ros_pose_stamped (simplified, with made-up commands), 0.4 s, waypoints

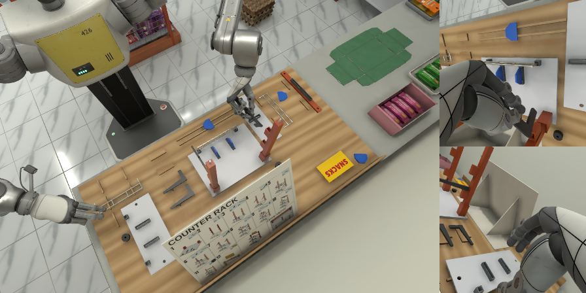R 615 -224 961, 21 33 -92, 72 58 38, 57, tips 13 14 134, 26 87 136, 6 88 136, -11 44 72. L 618 376 985, 74 14 -65, 40 69 61, 0, tips 19 -52 132, 27 -58 136, 5 -60 136, -12 -47 60. Base. Camera 920 67 1701, -33 19 -92, 54 84 -2
right_pose: {position: {x: 0.6149, y: -0.2241, z: 0.9611}, orientation: {x: 0.413, y: 0.888, z: 0.198, w: 0.028}}
right_gripper: {position: 0.0568}
right_thumb: {thumb_x: 0.0127, thumb_y: 0.0144, thumb_z: 0.1340}
right_index: {index_x: 0.0260, index_y: 0.0874, index_z: 0.1356}
right_middle: {middle_x: 0.0064, middle_y: 0.0876, middle_z: 0.1358}
right_ring: {ring_x: -0.0105, ring_y: 0.0436, ring_z: 0.0715}
left_pose: {position: {x: 0.6185, y: 0.3763, z: 0.9852}, orientation: {x: 0.329, y: 0.848, z: 0.221, w: 0.353}}
left_gripper: {position: 0.0000}
left_thumb: {thumb_x: 0.0190, thumb_y: -0.0521, thumb_z: 0.1315}
left_index: {index_x: 0.0271, index_y: -0.0580, index_z: 0.1362}
left_middle: {middle_x: 0.0051, middle_y: -0.0599, middle_z: 0.1356}
left_ring: {ring_x: -0.0116, ring_y: -0.0471, ring_z: 0.0601}
base: {forward: 0.0000, left: 0.0000, turn_left: 0.000}

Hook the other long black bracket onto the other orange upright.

right_pose: {position: {x: 0.6149, y: -0.2238, z: 0.9611}, orientation: {x: 0.413, y: 0.888, z: 0.199, w: 0.028}}
right_gripper: {position: 0.0567}
right_thumb: {thumb_x: 0.0124, thumb_y: 0.0149, thumb_z: 0.1340}
right_index: {index_x: 0.0260, index_y: 0.0875, index_z: 0.1356}
right_middle: {middle_x: 0.0066, middle_y: 0.0883, middle_z: 0.1358}
right_ring: {ring_x: -0.0105, ring_y: 0.0434, ring_z: 0.0708}
left_pose: {position: {x: 0.6237, y: 0.3809, z: 0.9891}, orientation: {x: 0.424, y: 0.761, z: 0.285, w: 0.401}}
left_gripper: {position: 0.0004}
left_thumb: {thumb_x: 0.0201, thumb_y: -0.0642, thumb_z: 0.1264}
left_index: {index_x: 0.0227, index_y: -0.0444, index_z: 0.1304}
left_middle: {middle_x: 0.0055, middle_y: -0.0490, middle_z: 0.1297}
